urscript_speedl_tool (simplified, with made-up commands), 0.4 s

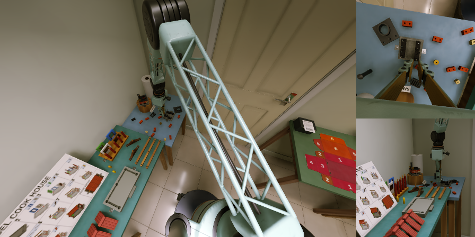R -139 887 674, 0 100 -1, -35 0 -94, 16. Camera 944, 0 82 57, 100 0 0

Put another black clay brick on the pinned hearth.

speedl(in_tool([0.001, 0.000, 0.039, 0.00, 0.00, 0.00]), a=5)
rq_move(242)
